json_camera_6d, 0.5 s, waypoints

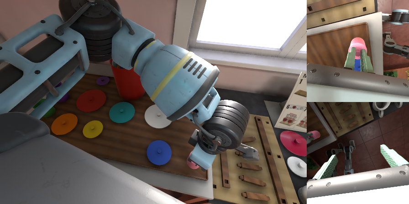R 356 155 167, 0 61 79, 92 31 -25, 110. L 139 170 433, 1 61 79, -60 63 -49, 14. Base. Head 24 52. Camera 544, 0 -62 -79
{"right": {"position": [0.356, 0.155, 0.167], "rotation": [0.399, -0.724, 0.562, 0.917, 0.315, -0.246], "gripper": 0.110}, "left": {"position": [0.139, 0.170, 0.433], "rotation": [0.800, 0.470, -0.373, -0.600, 0.634, -0.488], "gripper": 0.014}, "base": [0.000, 0.000, 0.000], "head": [0.419, 0.905]}

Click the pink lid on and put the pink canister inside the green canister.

{"right": {"position": [0.355, 0.155, 0.168], "rotation": [0.399, -0.723, 0.563, 0.917, 0.315, -0.246], "gripper": 0.110}, "left": {"position": [-0.040, 0.101, 0.452], "rotation": [0.940, 0.270, -0.209, -0.342, 0.743, -0.575], "gripper": 0.010}, "base": [0.000, 0.000, 0.000], "head": [0.419, 0.903]}
